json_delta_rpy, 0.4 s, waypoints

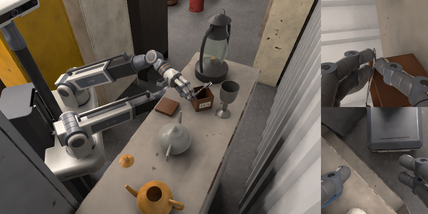R 445 -69 958, -45 -12 -88, -3 99 -12, 59, tips 0 -39 146, 12 37 147, -12 37 147. L 575 -277 1377, 37 -89 -25, 0 27 -96, 1, tips 0 9 146, 12 -8 147, -12 -10 147. Camera 300 -900 2069, 15 65 -74, 96 -27 -4

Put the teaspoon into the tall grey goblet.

{"right": {"position": {"x": 0.0, "y": 0.1, "z": 0.1}, "thumb": {"thumb_x": 0.0, "thumb_y": -0.2, "thumb_z": 0.0}, "index": {"index_x": 0.0, "index_y": 0.4, "index_z": 0.0}, "middle": {"middle_x": 0.0, "middle_y": 0.4, "middle_z": 0.0}}, "left": {"position": {"x": 0.1, "y": -0.2, "z": 3.3}, "grip": 0.00, "thumb": {"thumb_x": 0.0, "thumb_y": -12.1, "thumb_z": -6.0}, "index": {"index_x": 0.0, "index_y": 10.1, "index_z": -5.1}, "middle": {"middle_x": 0.0, "middle_y": 12.0, "middle_z": -5.3}}}
